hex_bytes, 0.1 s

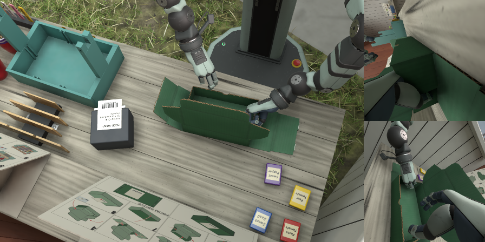R -25 973 517, 3 100 -6, 44 -7 -89, 44, tips 13 11 104, 20 68 105, 5 67 106, -8 34 56. L 104 1087 387, -25 62 -74, 96 5 -28, 0, tips 12 -35 104, 17 -44 105, 6 -45 105, -8 -36 47. Base. Camera 1111, -10 93 36, 99 10 0

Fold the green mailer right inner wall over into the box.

71B7517BC78A80681773E800800800800800800800800800800800800800800800800800800FFF800800800800800800800800800800800800800800800
